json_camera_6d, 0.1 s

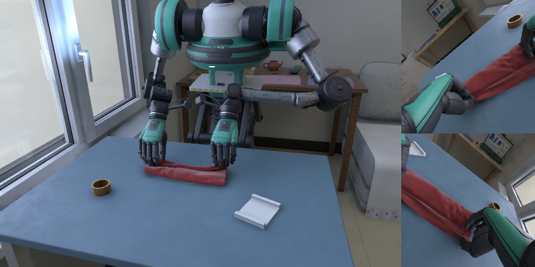R -135 90 986, 8 92 38, -30 39 -87, 27, tips 15 26 124, 21 68 125, 4 67 125, -12 66 122, -28 68 109. L 56 91 924, 0 92 40, 29 -39 87, 0, tips 14 -43 124, 22 -49 125, 3 -50 125, -12 -47 122, -27 -49 109. Base. Camera 478, -3 -92 -39
{"right": {"position": [-0.135, 0.090, 0.986], "rotation": [0.950, 0.045, -0.308, -0.301, 0.389, -0.871], "gripper": 0.027, "thumb": [0.015, 0.026, 0.124], "index": [0.021, 0.068, 0.125], "middle": [0.004, 0.067, 0.125], "ring": [-0.012, 0.066, 0.122], "little": [-0.028, 0.068, 0.109]}, "left": {"position": [0.056, 0.091, 0.924], "rotation": [-0.957, -0.113, 0.268, 0.291, -0.387, 0.875], "gripper": 0.000, "thumb": [0.014, -0.043, 0.124], "index": [0.022, -0.049, 0.125], "middle": [0.003, -0.050, 0.125], "ring": [-0.012, -0.047, 0.122], "little": [-0.027, -0.049, 0.109]}, "base": [0.000, 0.000, 0.000]}

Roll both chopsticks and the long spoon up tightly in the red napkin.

{"right": {"position": [-0.135, 0.089, 0.986], "rotation": [0.950, 0.045, -0.309, -0.301, 0.389, -0.871], "gripper": 0.027, "thumb": [0.015, 0.026, 0.124], "index": [0.021, 0.068, 0.125], "middle": [0.004, 0.068, 0.125], "ring": [-0.012, 0.068, 0.122], "little": [-0.028, 0.070, 0.109]}, "left": {"position": [0.056, 0.091, 0.924], "rotation": [-0.957, -0.113, 0.268, 0.291, -0.387, 0.875], "gripper": 0.000, "thumb": [0.017, -0.064, 0.115], "index": [0.020, -0.037, 0.120], "middle": [0.005, -0.044, 0.122], "ring": [-0.012, -0.047, 0.122], "little": [-0.027, -0.049, 0.109]}, "base": [0.000, 0.000, 0.000]}
